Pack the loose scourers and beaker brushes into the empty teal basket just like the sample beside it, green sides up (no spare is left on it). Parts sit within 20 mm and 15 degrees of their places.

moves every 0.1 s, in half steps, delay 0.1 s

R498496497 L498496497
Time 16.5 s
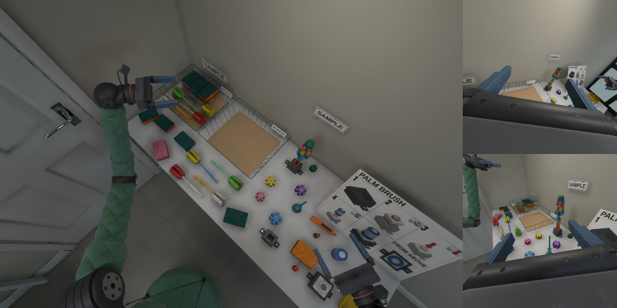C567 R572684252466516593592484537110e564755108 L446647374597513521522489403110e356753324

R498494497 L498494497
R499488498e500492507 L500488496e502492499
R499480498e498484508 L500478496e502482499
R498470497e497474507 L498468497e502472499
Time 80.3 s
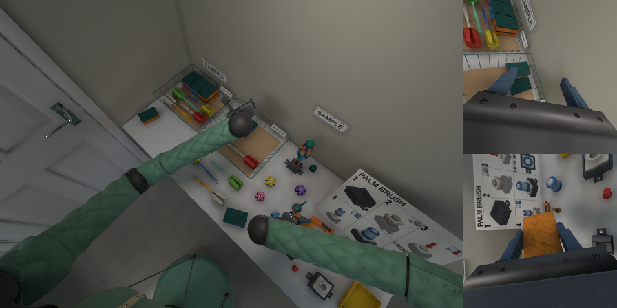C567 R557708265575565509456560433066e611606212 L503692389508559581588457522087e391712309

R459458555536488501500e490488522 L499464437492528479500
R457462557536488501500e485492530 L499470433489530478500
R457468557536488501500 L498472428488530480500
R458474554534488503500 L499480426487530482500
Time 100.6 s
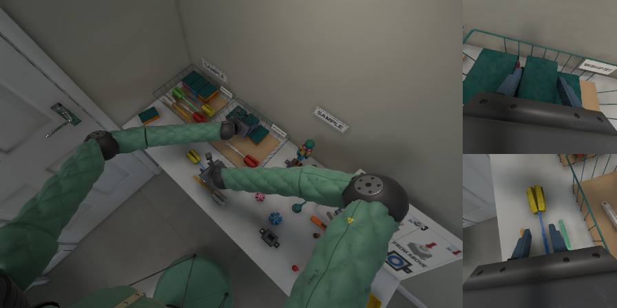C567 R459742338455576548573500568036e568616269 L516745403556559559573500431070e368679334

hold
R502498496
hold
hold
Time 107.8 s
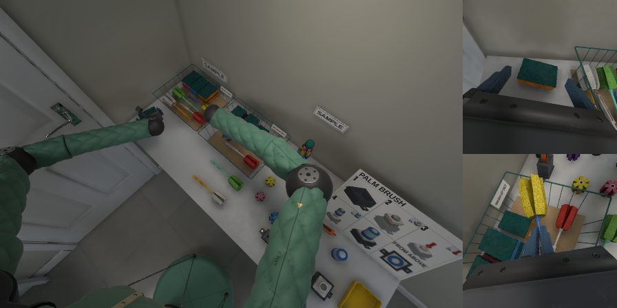C567 R509732369563576486478500402006e545639281 L376743415452555569582500557109e301670313

R518532503502538499500e447546513
R516530504502538499500e443548514
R515534502500540500500e438552510
R514534501500538500500e433552513
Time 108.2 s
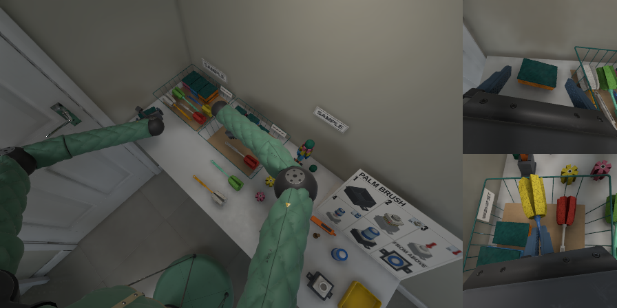C567 R514741371555576466448500415006e536649283 L376743415452555569582500557109e301670313

R512536500502536499500
R512544500502526499500
R509554499500514500500
R506550499
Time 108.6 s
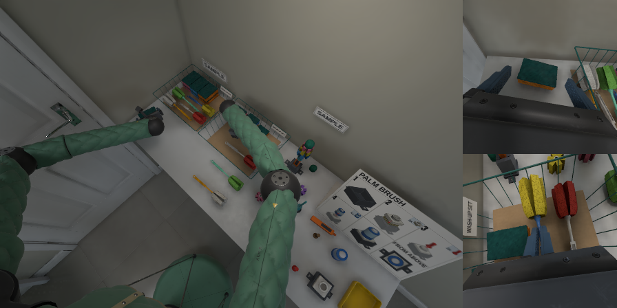C567 R516749371548576456432500426006e530656284 L376743415452555569582500557109e301670313

R502540496503500501515
R502520496503500501511
hold
hold
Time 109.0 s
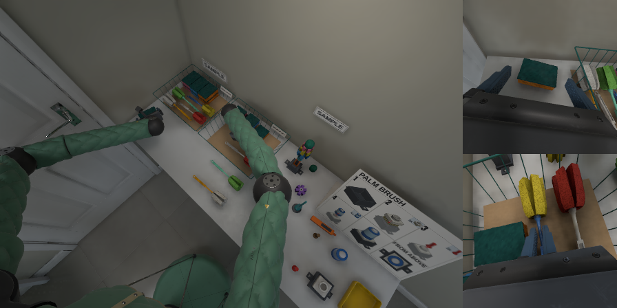C567 R516756371547576456431500427017e524662283 L376742415452555569582500557109e301670313

hold
hold
hold
R500474496 L491514512500504500500
R496448498 L481532530502506499500
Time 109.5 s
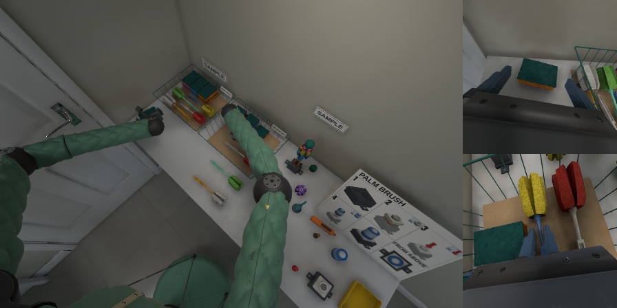C567 R516756372547577456431500427017e525662283 L376743415452555569582500557109e301670313

R491426505e483468518 L475542536
R486422508e472466524 L478536532500504500500
R486424511 L482528525
R486436508 L485520518
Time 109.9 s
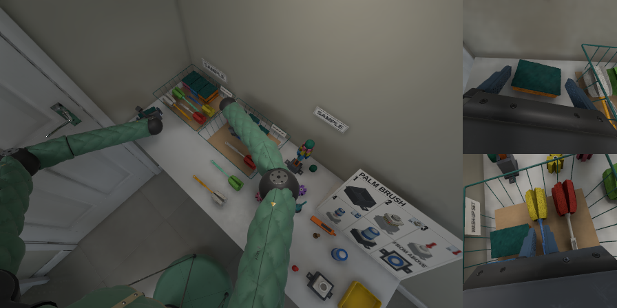C567 R514744373547577456432500427017e529654285 L372751422455555571584500554109e302672313

R493462504 L494508509
hold
L500496500
R500496496 L499496498500500500460
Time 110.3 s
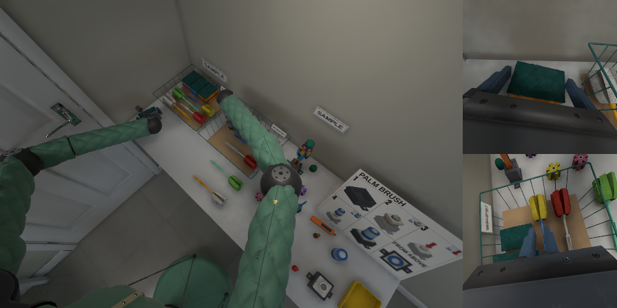C567 R512735375547577456431500427017e529650286 L370754425455555571585500553109e303673313

R500496496 L501496497500500500460
L501496497500500500460
L501496497501500502490
L501492497501500502490
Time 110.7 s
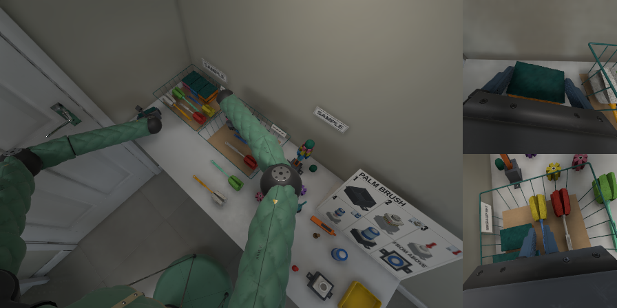C567 R512735375547577456431500427017e529650286 L370754425455555571585500553100e303673313

L501472497500500500490
L501448497
L501432497
L502432496
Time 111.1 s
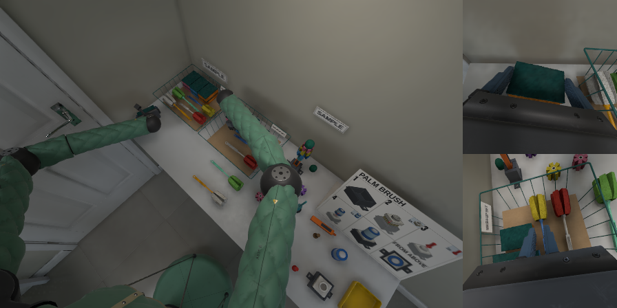C567 R512735375547577456431500427017e529650286 L370749425455555571585500553100e302671313

L501454497
hold
hold
L502496499
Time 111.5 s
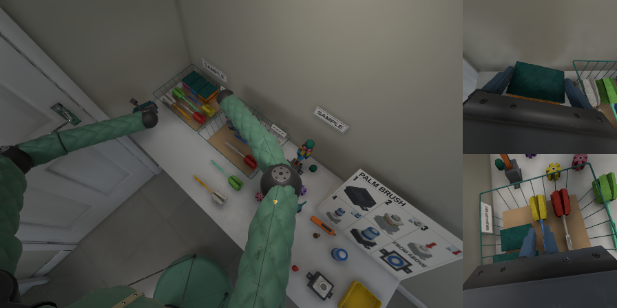C567 R512735375547577456431500427017e529650286 L370740425455555571585500553100e299668313

hold
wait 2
L501494497
hold
hold
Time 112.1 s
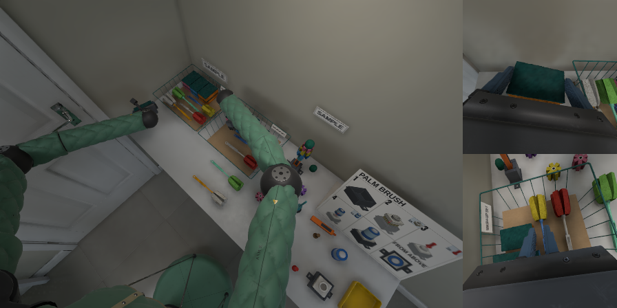C567 R512735375547577456431500427017e529650286 L370740425455555571585500553100e299668313

hold
R496496486500484500519 L523476495502516499500
R490496476501468502500 L547456492502530499500
R487496471502462503500 L561448489500536500500
R487498471502462503500e518488496 L567456487500538500500e498482508
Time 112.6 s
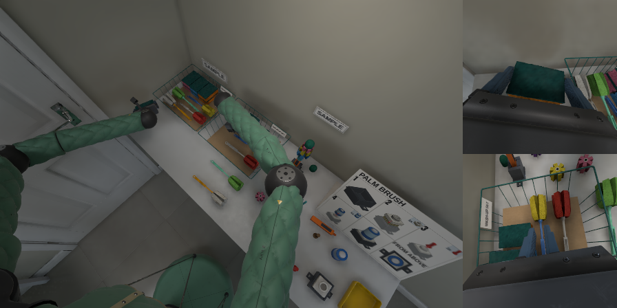C567 R511735373551577462440500420027e534648284 L374736425463554575590500544100e297665312

R485500472501460502500 L574466488500540500500
R484498474501460502500 L579476487500540500500
R484498474500462504500 L579484487500538500500
R483498473500462504500 L582490485500540500500
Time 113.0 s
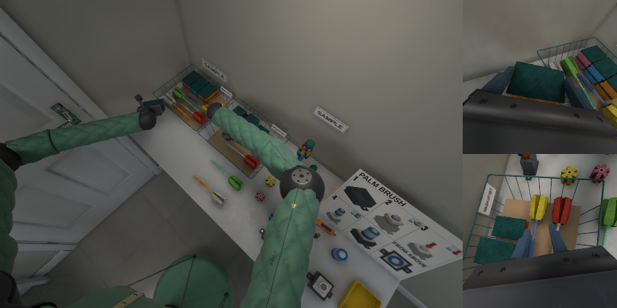C567 R508735368559578479466500406036e543644282 L389729423485554583598500518100e295661313

R484496474499462503500 L580494482500540500500
R482496474499462503500 L580494482502540499500
R483498473499462503500e516486492 L580494482502540499500
R483498473500462504500e514484496 L580496482500538500500
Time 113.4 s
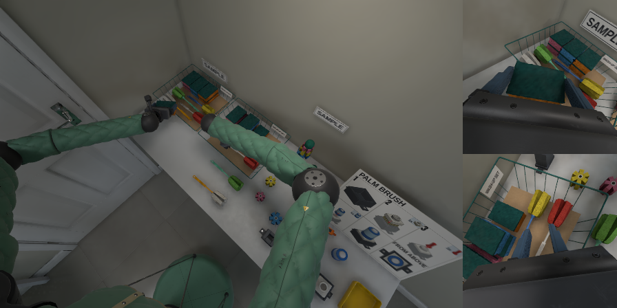C567 R504735363561579496494500400036e550640279 L407728420509554584599500488100e296661314

R482496474500462504500 L580496482500538500500
R482498474499462503500 L582498481499538498500
R482498474499462503500 L579496480499538498500
R482498474499462503500 L581496479500540500500
